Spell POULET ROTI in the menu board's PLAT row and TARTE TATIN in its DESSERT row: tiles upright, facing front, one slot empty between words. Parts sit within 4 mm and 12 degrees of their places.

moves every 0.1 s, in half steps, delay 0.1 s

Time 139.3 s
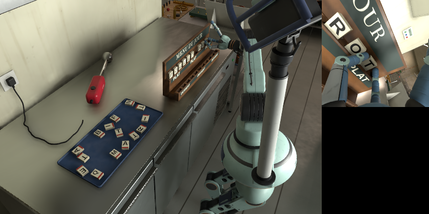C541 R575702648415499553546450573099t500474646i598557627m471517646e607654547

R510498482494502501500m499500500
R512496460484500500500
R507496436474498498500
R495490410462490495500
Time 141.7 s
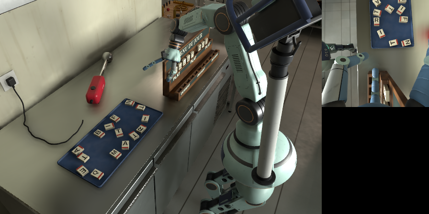C541 R498695524479588457446526580099t500474646i598557627m470517646e560604490

R388530428514466485500
R387536430517468490500
R385540429518470492500
R383544431518472494500
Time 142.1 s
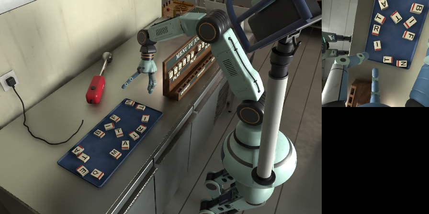C541 R474703509498594465430524567099t500474646i598557627m470517646e543613487

R384546435519476496500
R385550438520480501500
R387554440522484503500
R392558445523488506500
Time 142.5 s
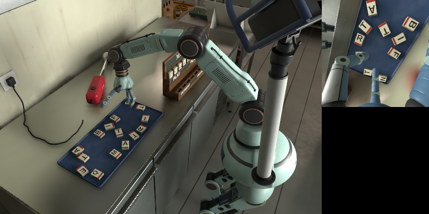C541 R450714495505598480420516558099t500474646i598557627m470517646e525627481

R395560448523490506500
R407556457523492508500
R427550468520496509500
R455536481515498508500
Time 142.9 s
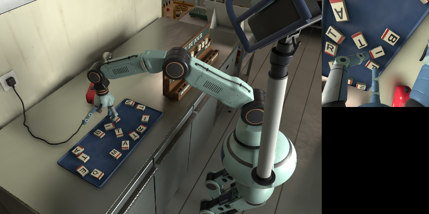C541 R430726486502600497416503555100t500474646i598557627m470517646e512645473

R475524492
R490512500
R496506501
hold
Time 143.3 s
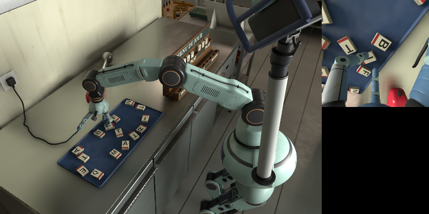C541 R426729485500600500416500555100t500474646i598557627m470517646e510649472

hold
hold
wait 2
R500504500
R500510500
